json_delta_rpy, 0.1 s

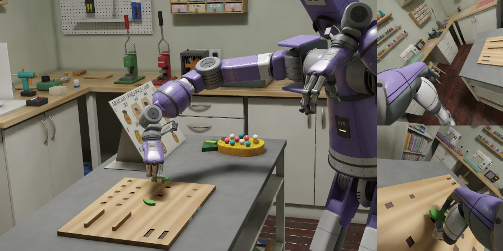R 538 -343 916, 1 0 -100, 53 85 0, 8, tips 18 30 106, 18 62 108, 6 44 64, -10 42 56. L 427 235 1252, 0 0 -100, -100 0 0, 96, tips 15 12 123, 21 -106 124, 4 -106 125, -13 -107 122. Base. Camera 1466 1119 1569, -57 -78 -26, -80 60 -4

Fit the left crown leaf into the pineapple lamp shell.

{"right": {"position": {"x": -24.8, "y": -7.4, "z": 4.5}, "rotation": {"roll": -0.1, "pitch": -0.1, "yaw": -2.7}, "grip": 0.05}}
